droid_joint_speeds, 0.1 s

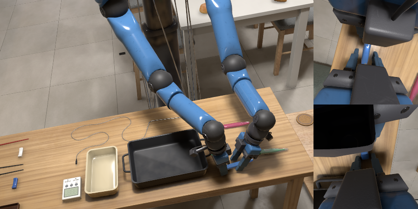R joints -19 46 46 7 -90 -71, 653 11 14, 1 13 -99, 100 0 0, 34. L joints -4 39 56 26 -93 -84, 654 75 17, 0 -44 -90, -100 0 0, 42. Torso joints 670. Base. Camera 1464 -313 1190, -73 10 -68, 26 96 -13

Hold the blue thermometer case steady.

[0.00, 0.00, -0.01, 0.00, 0.00, 0.00, 0.52, 0.00, 0.00, -0.01, 0.00, 0.00, 0.00, 0.55, 0.000, 0.000, 0.000, 0.00]
